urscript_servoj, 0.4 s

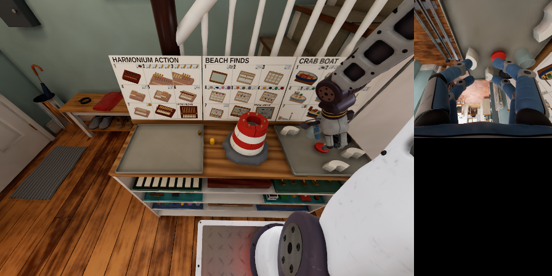R joints 23 16 131 -51 32 23, 647 -266 137, 0 -45 -89, 100 -2 1, 36, tips 18 -26 146, 18 26 147, -18 25 147, -18 -26 147. Torso joints 404. Base. Camera 292 191 552, 66 1 -76, 2 -100 0
servoj([0.4020, 0.2865, 2.2926, -0.8980, 0.5508, 0.3988])
rq_move(182)
set_thumb([0.018, -0.026, 0.146])
set_index([0.018, 0.026, 0.147])
set_middle([-0.018, 0.025, 0.147])
set_ring([-0.018, -0.026, 0.147])
set_torso([0.404])
set_base([0.000, 0.000, 0.0000])

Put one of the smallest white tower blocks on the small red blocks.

servoj([0.5603, 0.4615, 2.3340, -1.5853, 0.5180, 0.9434])
set_middle([-0.018, 0.026, 0.147])
set_base([0.000, 0.000, 0.0001])
